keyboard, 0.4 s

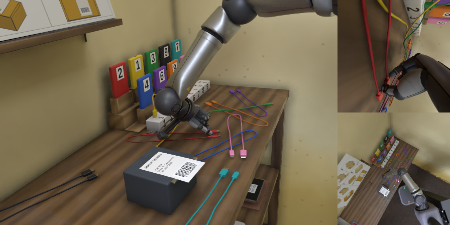R 89 409 840, 69 72 1, 0 0 100, 10, tips 12 24 104, 12 55 105, 5 36 62, -8 34 55. Base. Camera 419, -3 38 93, 100 8 0

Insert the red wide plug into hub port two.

> x10 thumb 0 2 0 index 0 -3 -1
